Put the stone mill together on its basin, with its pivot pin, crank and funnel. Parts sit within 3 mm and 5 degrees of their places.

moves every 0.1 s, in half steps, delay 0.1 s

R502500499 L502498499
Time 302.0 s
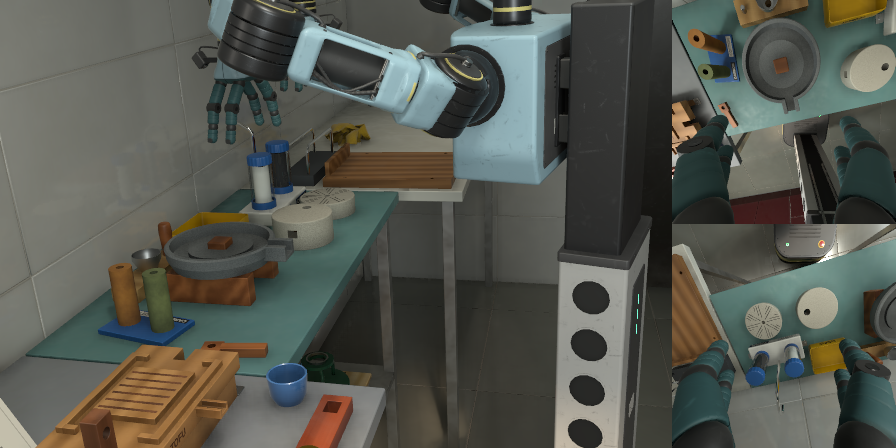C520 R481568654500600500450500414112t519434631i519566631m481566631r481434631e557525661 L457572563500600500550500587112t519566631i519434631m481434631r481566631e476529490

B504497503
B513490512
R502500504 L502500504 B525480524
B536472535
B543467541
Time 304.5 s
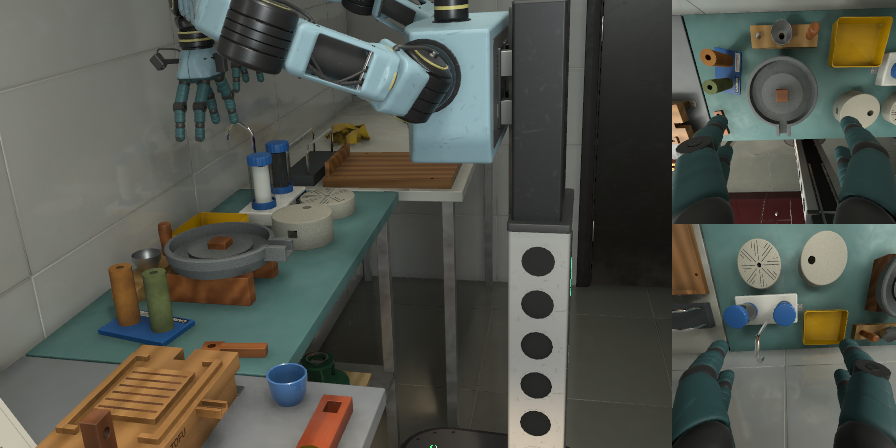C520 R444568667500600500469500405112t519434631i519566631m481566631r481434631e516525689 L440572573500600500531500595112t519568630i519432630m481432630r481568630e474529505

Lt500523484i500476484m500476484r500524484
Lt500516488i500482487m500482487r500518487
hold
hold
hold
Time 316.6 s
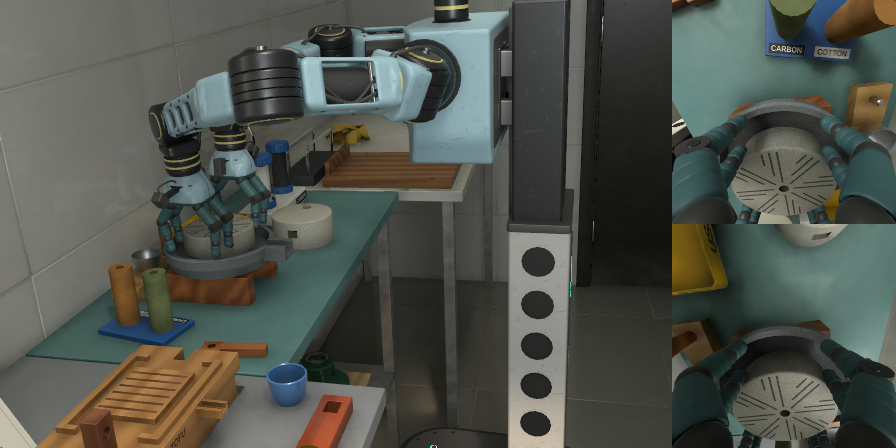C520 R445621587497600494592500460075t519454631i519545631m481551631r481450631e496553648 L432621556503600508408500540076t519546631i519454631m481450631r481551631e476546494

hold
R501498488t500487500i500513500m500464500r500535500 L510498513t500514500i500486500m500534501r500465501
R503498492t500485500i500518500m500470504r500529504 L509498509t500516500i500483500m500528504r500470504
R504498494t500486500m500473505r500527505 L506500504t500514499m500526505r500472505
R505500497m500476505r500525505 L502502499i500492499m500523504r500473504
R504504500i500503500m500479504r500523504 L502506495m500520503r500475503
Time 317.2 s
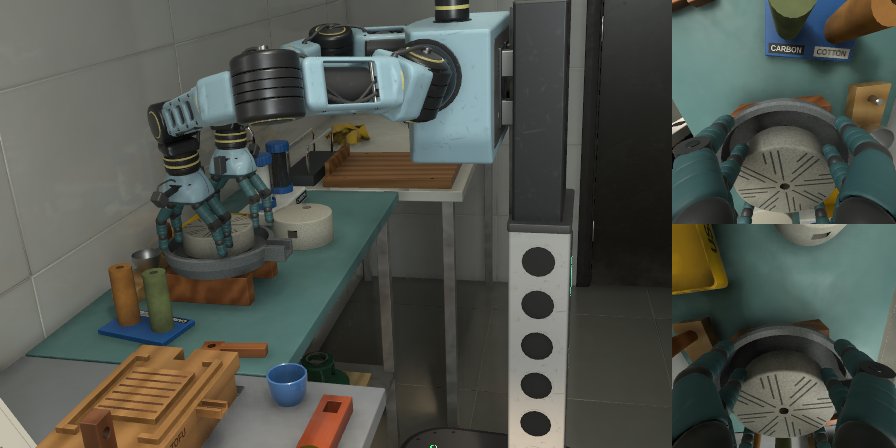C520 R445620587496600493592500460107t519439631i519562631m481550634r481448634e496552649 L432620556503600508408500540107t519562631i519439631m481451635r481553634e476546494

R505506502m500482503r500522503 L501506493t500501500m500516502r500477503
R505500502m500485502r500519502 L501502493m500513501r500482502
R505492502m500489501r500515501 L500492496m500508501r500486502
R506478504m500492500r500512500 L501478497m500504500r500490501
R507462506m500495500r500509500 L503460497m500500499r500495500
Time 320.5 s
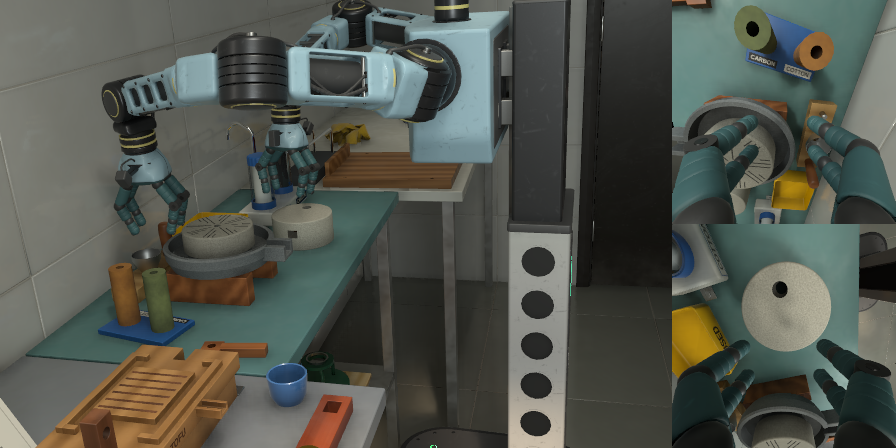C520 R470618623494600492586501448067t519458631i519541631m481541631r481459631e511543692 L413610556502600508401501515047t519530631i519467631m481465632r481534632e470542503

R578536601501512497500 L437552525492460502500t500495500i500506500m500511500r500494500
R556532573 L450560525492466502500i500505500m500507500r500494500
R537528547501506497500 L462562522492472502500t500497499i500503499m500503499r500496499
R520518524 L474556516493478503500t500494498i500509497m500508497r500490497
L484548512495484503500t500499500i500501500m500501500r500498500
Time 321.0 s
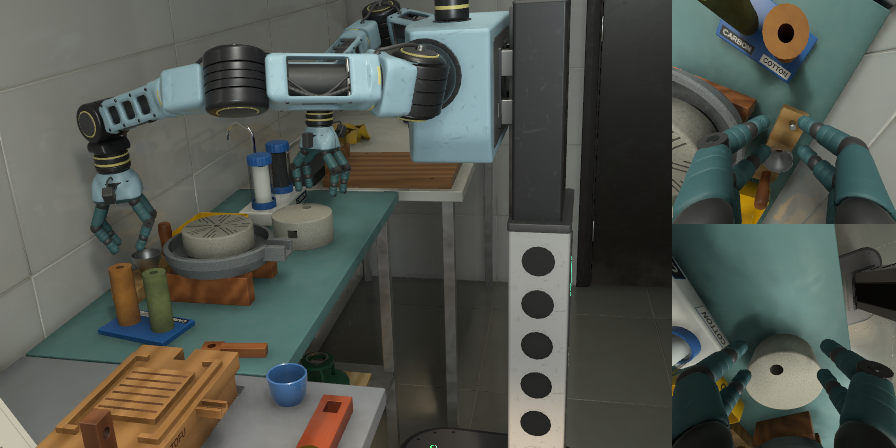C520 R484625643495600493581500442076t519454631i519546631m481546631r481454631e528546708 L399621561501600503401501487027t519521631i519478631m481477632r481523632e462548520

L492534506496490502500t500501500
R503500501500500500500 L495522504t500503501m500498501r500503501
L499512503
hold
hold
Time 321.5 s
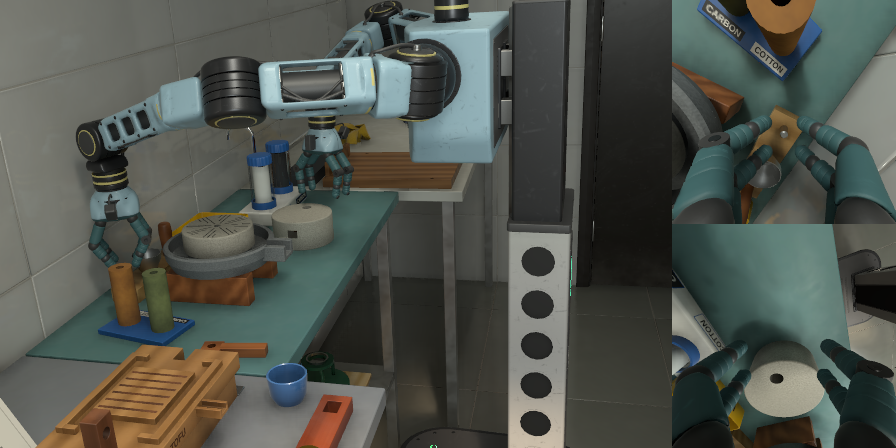C520 R485626645495600493581500441076t519454631i519546631m481546631r481454631e529547709 L396628563500600500402500480025t519521631i519480631m481479631r481521631e460552526

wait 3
R502500499 L504498498
R501500497
hold
L504498498
hold
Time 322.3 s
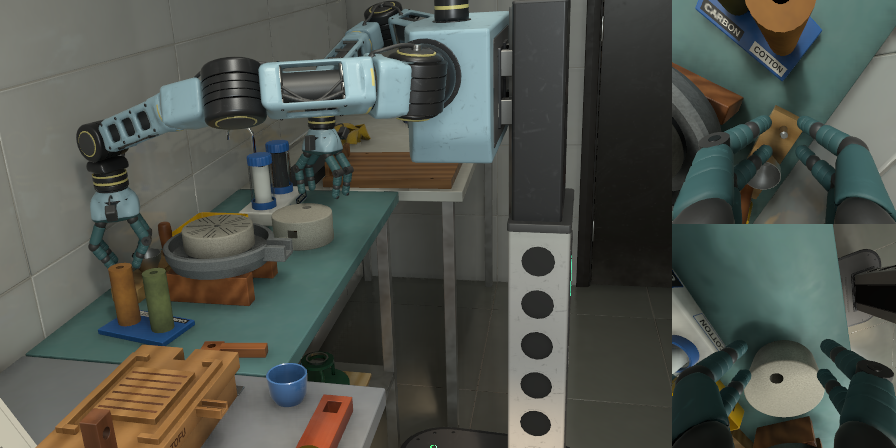C520 R485626644495600493581500441076t519454631i519546631m481546631r481454631e529547709 L396629563500600500402500480026t519521631i519479631m481479631r481521631e461552526

hold
L504510498t500499500i500502500m500502500r500498500
L504522498i500501500m500501500r500499500
L504538498
L502546499
L503544501
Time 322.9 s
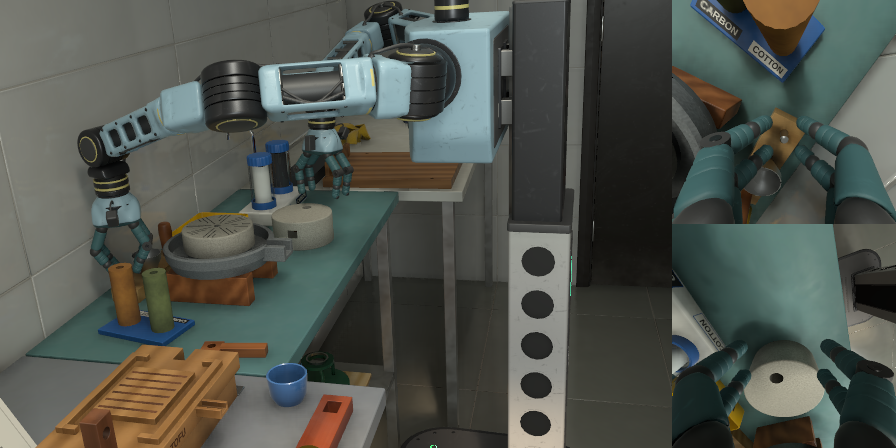C520 R485626644495600493581500441076t519454631i519546631m481546631r481454631e529547709 L397632563500600500402500480024t519520631i519480631m481480631r481520631e460554526

L503534501
L503520501
hold
hold
Lt500495500i500505500m500505500r500495500
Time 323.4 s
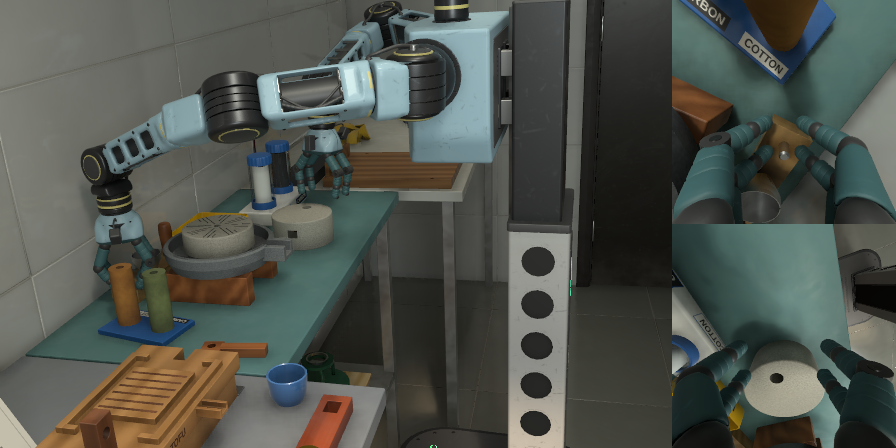C520 R485626644495600493581500441076t519454631i519546631m481546631r481454631e529547709 L396639563500600500402500480024t519520631i519480631m481480631r481520631e460558528

hold
Lt500495500i500505500m500505500r500495500
Lt500495500i500505500m500505500r500495500
Lt500494498i500509497m500509497r500491497
Lt500498500i500502500m500502500r500497500
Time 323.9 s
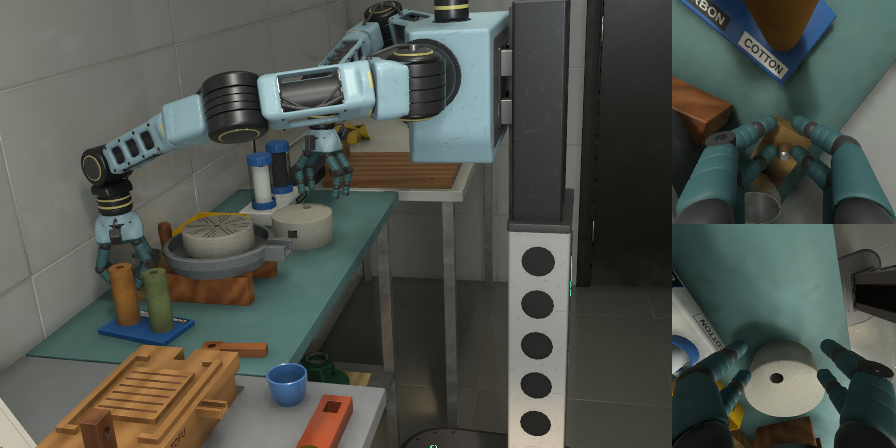C520 R485626644495600493581500441076t519454631i519546631m481546631r481454631e529547709 L396639563500600500402500480012t519514631i519486631m481486631r481515631e460558528

Lt500495498i500508497m500509497r500492497
Lt500492496i500513494m500515493r500485493
Lt500501501i500498501m500501500r500499500
Lm500499500
hold
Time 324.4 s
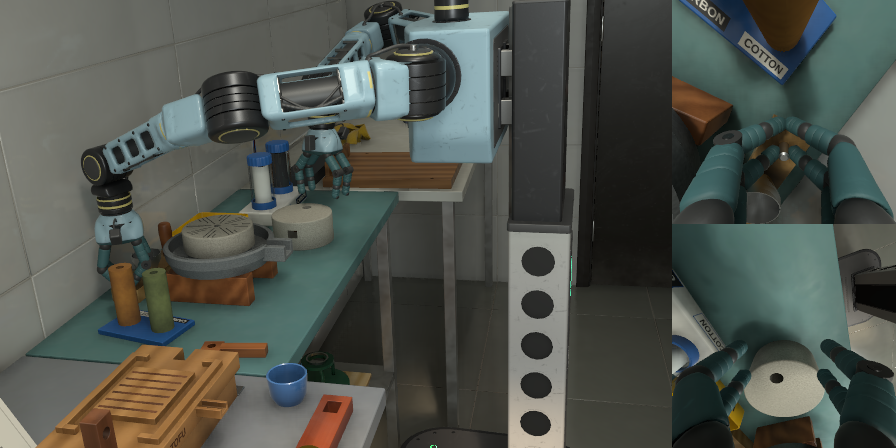C520 R485626644495600493581500441076t519454631i519546631m481546631r481454631e529547709 L396639563500600500402500480000t519508629i519495628m481488631r481512631e460558528

Lr500499500
Lm500501500
L504492498m500502500
L504482498
L504470498r500498500
L503460501
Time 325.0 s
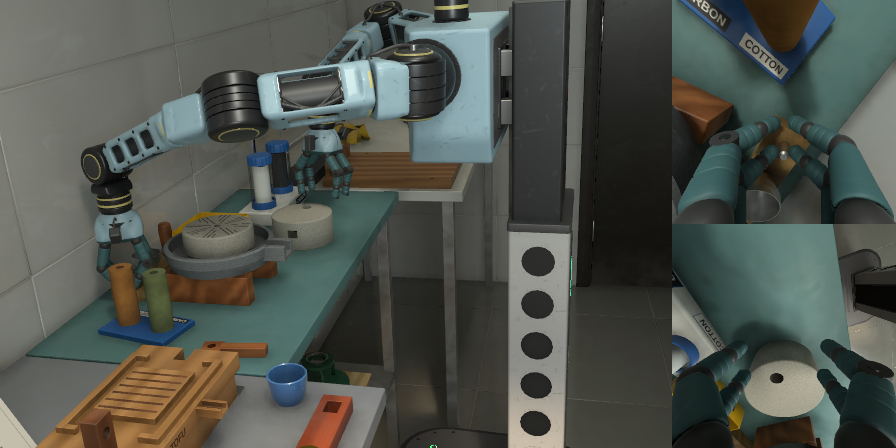C520 R485626644495600493581500441076t519454631i519546631m481546631r481454631e529547709 L396638563500600500402500480007t519512631i519489631m481487631r481513631e460557527

L509448500m500502499
L521434502500498500500
L541420503502498499500m500503499r500498499e514446458
Re497494497 L562404506504496500500r500497499e523436441
L585394507e533432429
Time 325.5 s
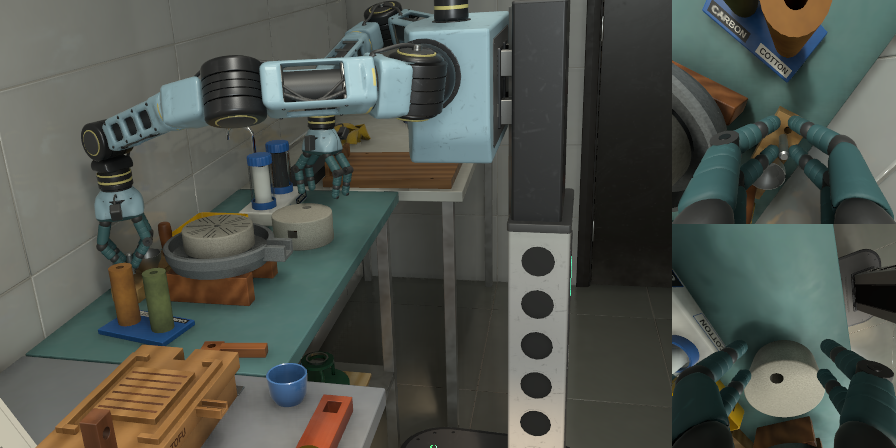C520 R485626644495600493581500441076t519454631i519546631m481546631r481454631e529547709 L399626563499600500402499479007t519512631i519489631m481487631r481513632e461550522

L601392508506496499500r500497498e542438423
L617406510504498500500
L629430511501500497500m500503499
L629460513497502497500
L620488511494504496500r500497499
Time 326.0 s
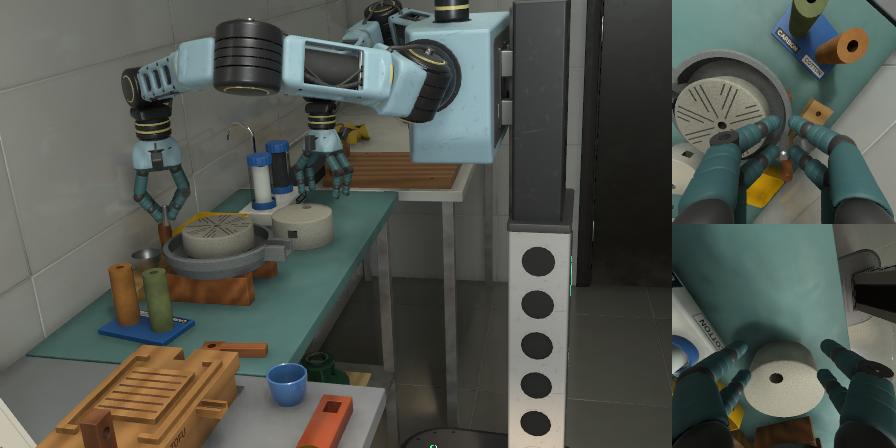C520 R485626644495600493581500441076t519454631i519546631m481546631r481454631e528546708 L420606565498600503403498477007t519512631i519489631m481487631r481513631e470537506

L596508508494504496500
L567516506m500504499
L539516504
L521508502
hold
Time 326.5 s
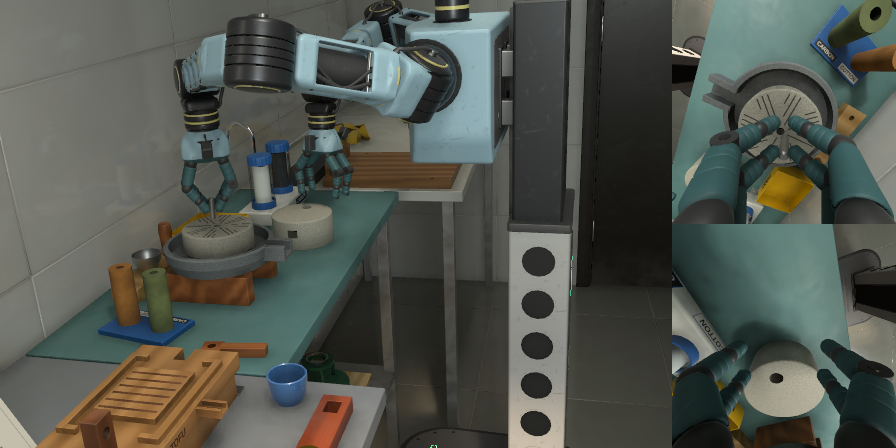C520 R485626644495600493581500441076t519454631i519546631m481546631r481454631e528546708 L439606567499600500402499479007t519512631i519489631m481488631r481513631e474536500

L504500500499500498500r500496499
hold
hold
Lm500504498
hold
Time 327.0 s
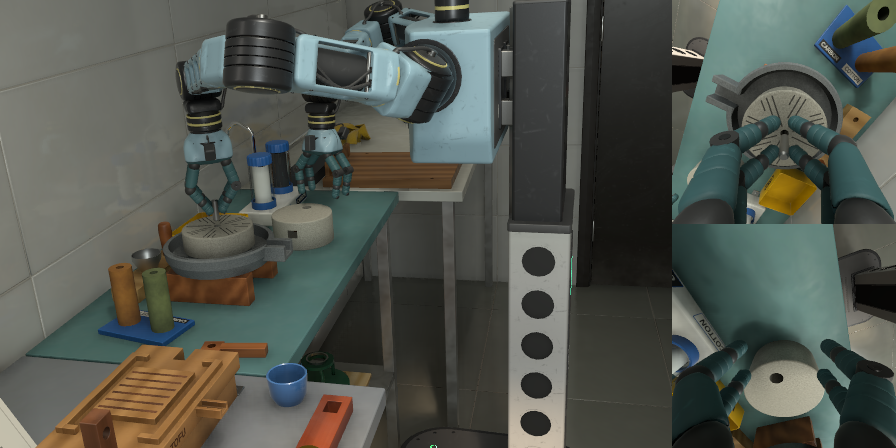C520 R485626644495600493581500441076t519454631i519546631m481546631r481454631e528546708 L440607567500600500402500479007t519512631i519489631m481488631r481513631e474536500

L502502499501500497500
L500508500502500495500
L500514500
L500518500500500496500r500495499
L502520499
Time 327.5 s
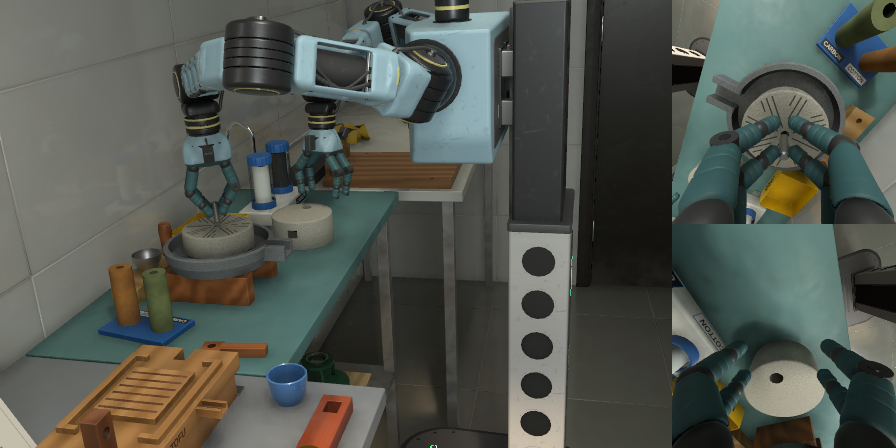C520 R485626644495600493581500441076t519454631i519546631m481546631r481454631e528546708 L439608567502600500402502479007t519512631i519489631m481488631r481513631e473537501

L503522501e493500510
L503524501
L503522501
L502516499
hold
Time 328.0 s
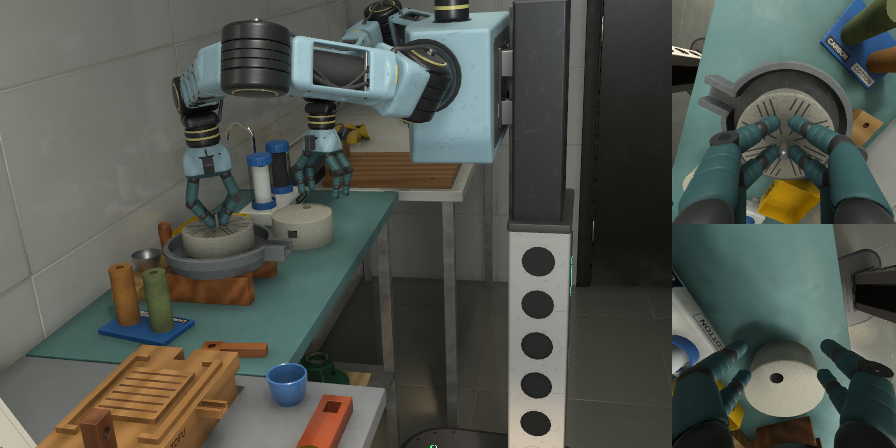C520 R485626644495600493581500441076t519454631i519546631m481546631r481454631e528546708 L439613567504600500402504479007t519512631i519489631m481488631r481512632e472538502

hold
Lr500495498
hold
Lm500505499
Lt500506500i500493500m500498499r500503498
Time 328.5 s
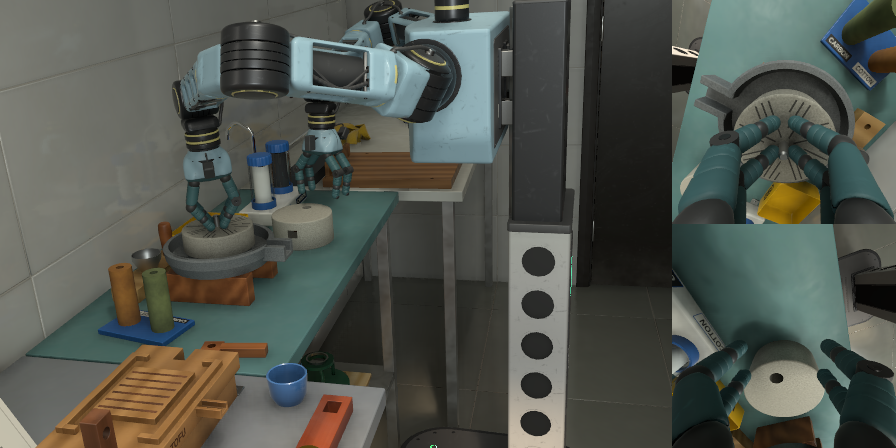C520 R485626644495600493581500441076t519454631i519546631m481546631r481454631e528546708 L439614567503600500402503479007t519512631i519489631m481487631r481512631e472538502

Lm500497499r500504498
Lt500505500m500496499r500504498
Lm500496500r500504500
Lr500503501
hold
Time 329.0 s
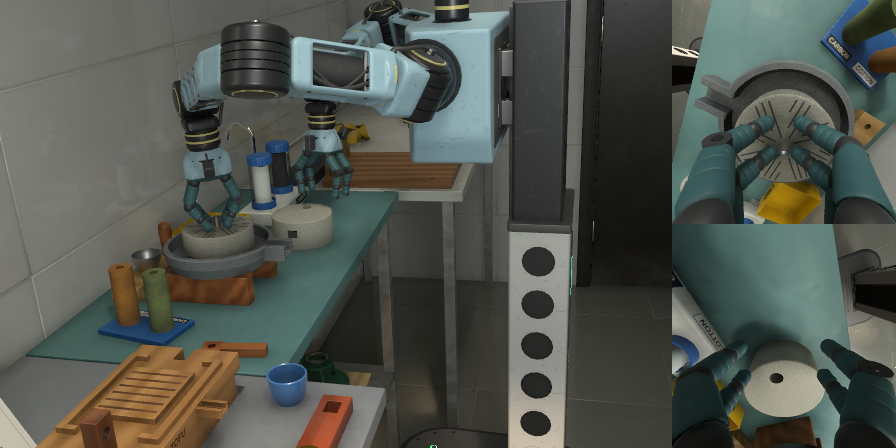C520 R485626644495600493581500441076t519454631i519546631m481546631r481454631e528546708 L439614567503600500402503479020t519518631i519482631m481483630r481516630e472538502

L503492501t500512500i500488500m500487501r500513501
L503482501t500524500i500476500m500476501r500524501
L503470503501502502500t500526500i500474500m500473501r500527501
L505464506501504502500m500481500r500519500
L512466521501512502500m500490499
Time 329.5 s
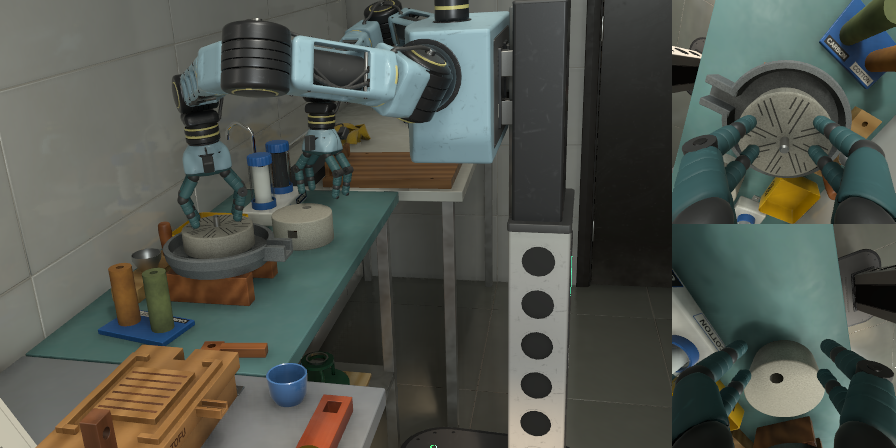C520 R485626644495600493581500441076t519454631i519546631m481546631r481454631e528546708 L439611567503600501402503480065t519541632i519460632m481461632r481540632e473537502

L521476541500522500500
L534486568501536502500
L545496592501548502500
L556510611503558503500e465488582
L563526621507566501500e464496594
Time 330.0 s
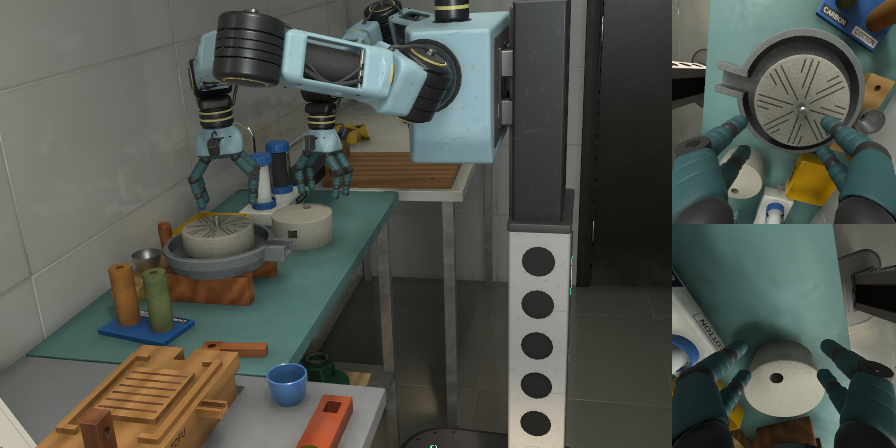C520 R485626644495600493581500441076t519454631i519546631m481546631r481454631e528546708 L445607580502600500400502503076t519546631i519454631m481454631r481545631e470535508

L566544624509568500500
L565560617511566499500
L559568603510558498500
L549568583510546498500
L535558561508534498500
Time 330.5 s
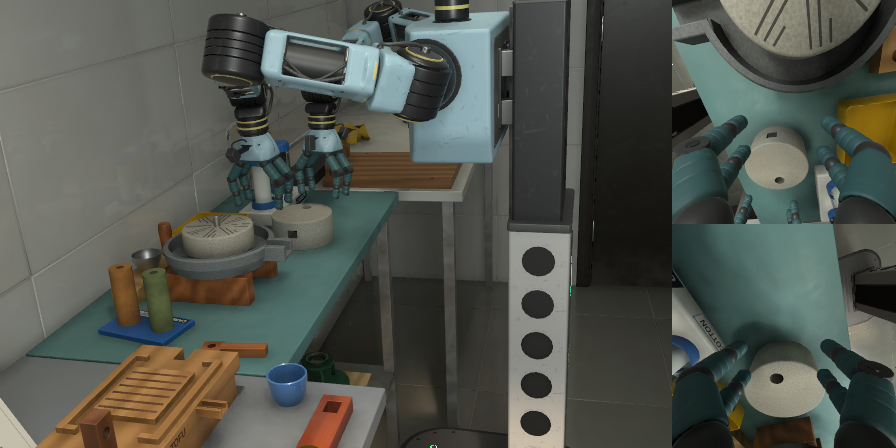C520 R485626645495600493581500441076t519454631i519546631m481546631r481454631e528546708 L458618605503600504412501548076t519546631i519454631m481454631r481546631e463537529

L524546537506522499500
L514530520504512500500
hold
hold
L502500499502500499500
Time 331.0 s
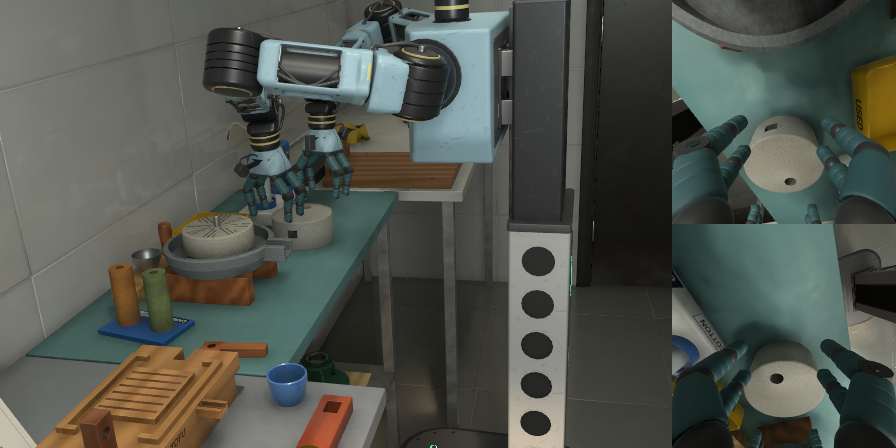C520 R485626645495600493581500441076t519454631i519546631m481546631r481454631e528546708 L462626612505600506419500559076t519546631i519454631m481454631r481546631e461542537

hold
hold
R502510499 L501510497
R504522498 L501522497
R504538498 L499538498
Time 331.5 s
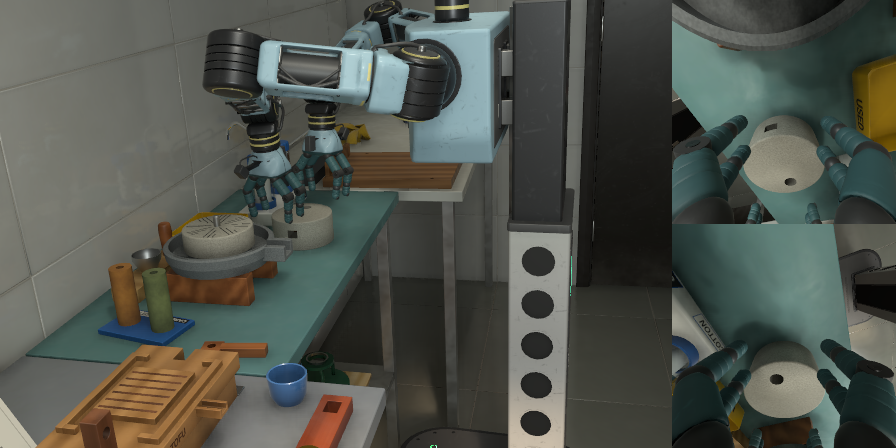C520 R485627645495600493581500441076t519454631i519546631m481546631r481454631e528546708 L462627612505600507419500559076t519546631i519454631m481454631r481546631e461543537

R501548497 L500548500
R502546499 L502548499
R501536497 L502536499
R497520493 L506520504
R493508485 L511508510
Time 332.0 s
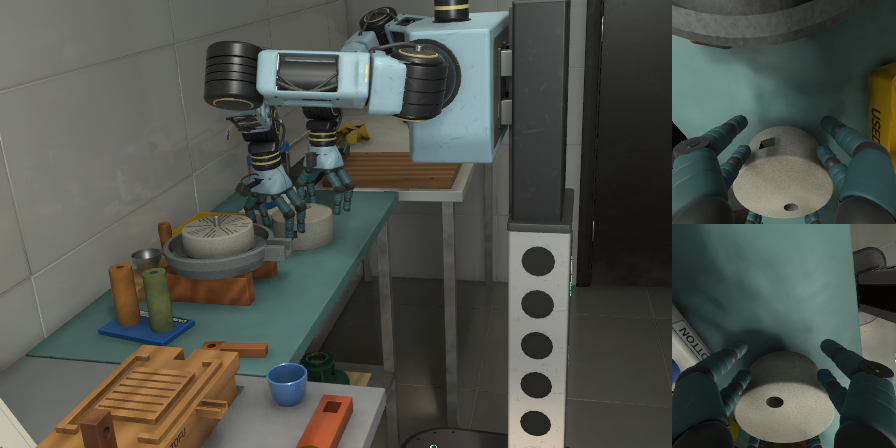C520 R485636644495600493581500441076t519454631i519546631m481546631r481454631e526551707 L461636612505600507419500559076t519546631i519454631m481454631r481546631e460548539

R492500482 L515502513
R490498483 L513500514
R491498486 L513500514
R491498486 L513498514e501496517
R493498485r500504500 L513498514
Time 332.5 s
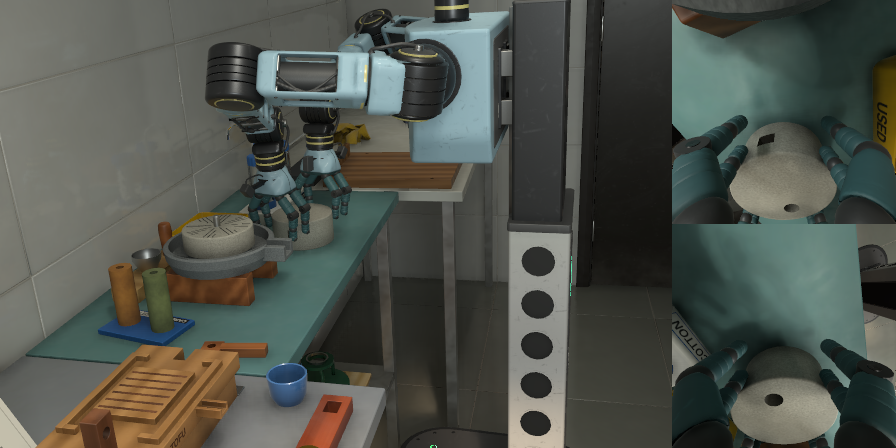C520 R483637642495600493581500441076t519454631i519546631m481549631r481450631e523551705 L463637614505600506419500559076t519546631i519454631m481451631r481549631e460548541

R493498485m500496500 L513498514m500505501r500495501
Rm500494500r500507500 Lm500507501
R494498487499500503500m500493500r500509500 Lm500508501r500492501
Rm500492501r500510501 Lm500510501r500491501
Rm500491501r500511501 Lm500511501r500489501
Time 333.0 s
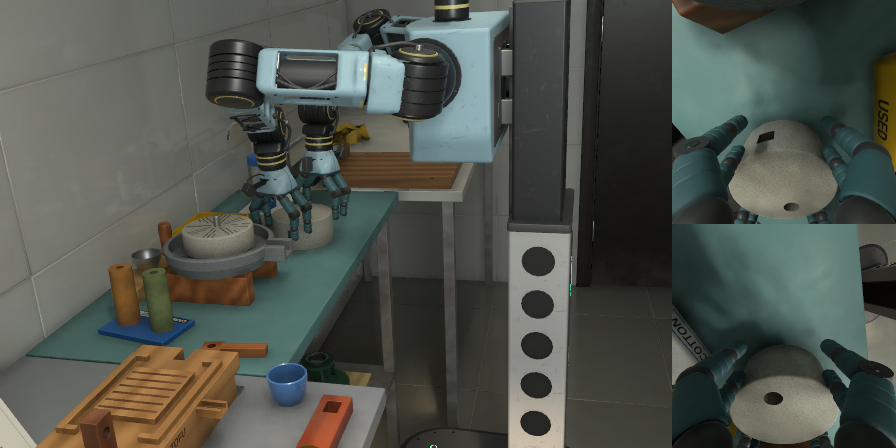C520 R483637641495600494581500441076t519454631i519546631m481551630r481448630e522551705 L463637615505600506419500558076t519546631i519454631m481448630r481552631e460547543

Rm500490501r500512501 Lm500512501r500488501
Rm500489501r500514501 Lm500513501r500487501
R493496490m500488501r500515501 L511496510m500515501r500486501
R492494488m500487501r500516501 L512494512m500516501
R492492488m500486501r500517501 L512492512m500517501r500484500
R494490487m500484501r500517501 L512490512m500518501r500483500
R494486487m500483501r500518501 L512488512m500519501r500482500
R494486487m500482501r500519501 L512486512m500520501r500482500
R494484487m500481501r500520501 L512484512m500521500r500481500
R494480487m500480501r500521500 L512482512m500522500r500480500
